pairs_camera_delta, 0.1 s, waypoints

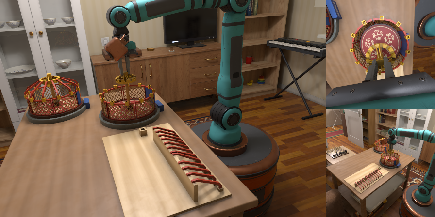R -167 -163 1073, 6 91 41, 93 -20 31, 18. Base. Camera 489, -6 -91 -40

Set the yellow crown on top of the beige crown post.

position x=+1 y=+9 z=+4 rotation rx=-0.2 ry=+0.7 rz=+0.5 grip=-18 | base forward=+0 left=+0 turn_left=+0.0
